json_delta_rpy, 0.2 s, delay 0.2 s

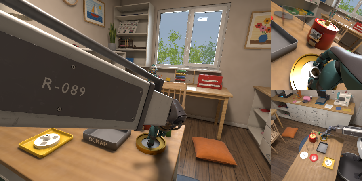R 627 -148 20, -3 27 -96, 99 13 1, 35, tips 16 22 122, 24 71 123, 6 73 123, -7 29 66, -16 31 57. Base. Camera 82 -237 380, 93 28 -24, 30 -95 4

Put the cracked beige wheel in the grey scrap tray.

{"arm": {"position": {"x": 1.3, "y": 1.3, "z": 29.4}, "grip": 0.47, "ring": {"ring_x": -0.8, "ring_y": 0.7, "ring_z": 2.2}, "little": {"little_x": 0.1, "little_y": -1.0, "little_z": -2.3}}}
